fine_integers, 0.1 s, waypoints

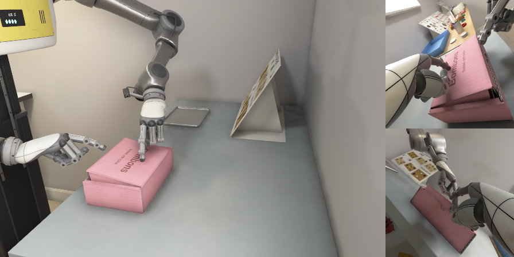R 322 -124 61, 55 31 -78, 67 39 63, 0, tips 27 85 102, 29 119 131, 6 43 70, -11 41 64. L 461 -12 65, 7 -21 -98, -34 92 -22, 0, tips 27 -85 102, 32 -119 130, 6 -43 70, -10 -41 63. Base. Camera 773 -688 431, -25 89 -38, 97 26 -2
32211,-12443,6070,13458,23178,8221,0,2714,8514,10233,2890,11921,13115,557,4338,7011,-1094,4103,6362,46105,-1174,6509,-5422,30413,-3414,0,2723,-8543,10190,3177,-11937,13042,582,-4312,7019,-1036,-4055,6306,0,0,0

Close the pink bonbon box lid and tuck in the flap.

35368,-12626,7070,13979,23327,7635,0,2752,8560,10160,3005,11882,13044,577,4318,6898,-1092,4015,6454,46088,-1090,6106,-5415,30448,-3115,0,2743,-8492,10240,3177,-11137,13341,564,-4269,6937,-1034,-4058,6298,16,-26,5
